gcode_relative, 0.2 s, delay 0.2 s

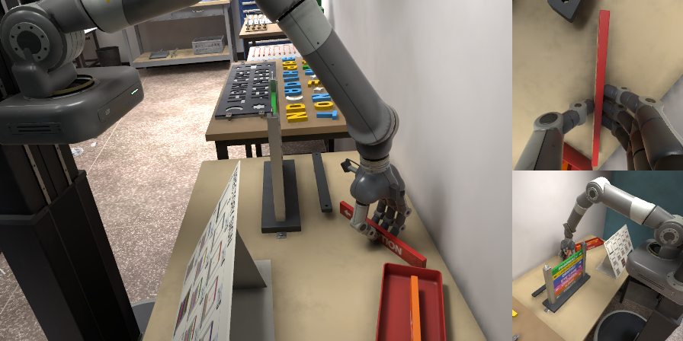R 709 60 31, 9 7 -99, 78 61 11, 11, tips 0 -18 176, 30 17 178, 0 16 178, -30 16 178. Base. Camera 607 -716 623, -19 86 -48, 98 17 -9

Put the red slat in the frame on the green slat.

G91 G1 X0.2 Y0.0 Z2.8 A0.0 B0.0 C0.0 S0.0
M100 (thumb) 0.0 14.2 -8.2
M100 (index) 0.0 -8.2 -3.2
M100 (middle) 0.0 -7.1 -4.1
M100 (ring) 0.0 -7.9 -3.3
